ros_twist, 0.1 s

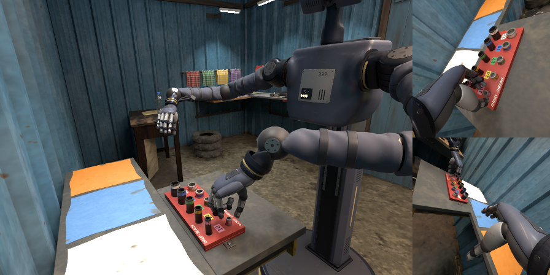R 527 -407 952, 20 28 -94, 53 77 34, 96, tips 15 -12 123, 21 106 124, 4 106 125, -13 107 122, -28 104 102. L 574 100 854, 0 0 -100, -77 64 0, 24, tips 15 -27 125, 24 -66 126, 7 -66 125, -10 -40 66, -21 -39 59. Base. Camera 850 501 1207, -46 -84 -29, -87 50 -5

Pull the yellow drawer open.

right_twist: {linear: {x: 0.000, y: 0.000, z: 0.000}, angular: {x: 0.00, y: 0.00, z: 0.00}}
right_gripper: {position: 0.096}
right_thumb: {thumb_x: 0.000, thumb_y: 0.000, thumb_z: 0.000}
right_index: {index_x: 0.000, index_y: 0.000, index_z: 0.000}
right_middle: {middle_x: 0.000, middle_y: 0.000, middle_z: 0.000}
right_ring: {ring_x: 0.000, ring_y: 0.000, ring_z: 0.000}
right_little: {little_x: 0.000, little_y: 0.000, little_z: 0.000}
left_twist: {linear: {x: -0.024, y: -0.016, z: 0.081}, angular: {x: -0.04, y: -0.09, z: 0.09}}
left_gripper: {position: 0.023}
left_thumb: {thumb_x: 0.000, thumb_y: 0.000, thumb_z: 0.000}
left_index: {index_x: -0.001, index_y: 0.009, index_z: -0.001}
left_middle: {middle_x: 0.005, middle_y: 0.010, middle_z: 0.000}
left_ring: {ring_x: 0.000, ring_y: 0.000, ring_z: 0.000}
left_little: {little_x: 0.000, little_y: 0.000, little_z: 0.000}
cmd_vel: {linear: {x: 0.000, y: 0.000}, angular: {z: 0.00}}
